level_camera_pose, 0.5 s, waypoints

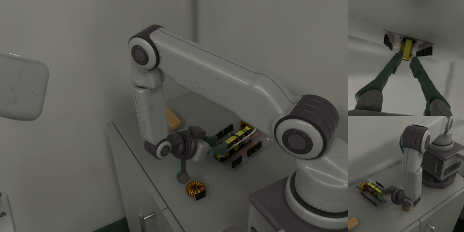R 74 664 730, 66 52 55, -64 0 77, 21. Camera 721, -4 61 79, 100 6 0
R519666432566552555436500577021

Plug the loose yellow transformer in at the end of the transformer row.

R523661435566552555436500577021
